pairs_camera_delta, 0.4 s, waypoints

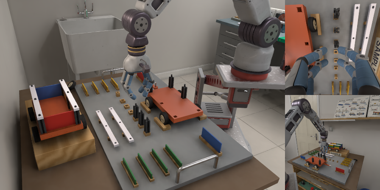R -18 -10 883, 1 88 48, -91 21 -36, 25, tips 18 -20 146, 18 21 147, -18 20 147, -18 -20 147. Base. Camera 546, 1 -87 -48

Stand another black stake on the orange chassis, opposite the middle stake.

position x=-13 y=+12 z=+1 rotation rx=+0.0 ry=-0.5 rz=+0.9 grip=-1 index index_x=+0 index_y=+0 index_z=+0 middle middle_x=+0 middle_y=+0 middle_z=-1 ring ring_x=+0 ring_y=+0 ring_z=+0 | base forward=+0 left=+0 turn_left=+0.0
